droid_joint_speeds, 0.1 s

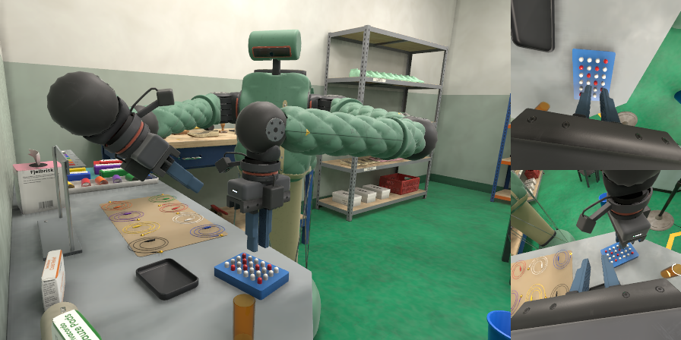R joints 84 14 -67 43 120 -111 84, 964 -53 178, -54 54 -64, 71 71 0, 22. L joints 84 23 -80 72 82 -95 99, 950 68 71, 0 0 -100, -77 64 0, 17. Torso joints 544. Camera 1490 143 322, -97 -15 -21, -16 99 3

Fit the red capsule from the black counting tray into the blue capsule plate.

[0.05, 0.00, -0.08, -0.02, 0.08, 0.01, -0.01, 0.80, 0.21, -0.01, -0.04, -0.02, 0.17, -0.09, 0.01, 0.85, -0.018]
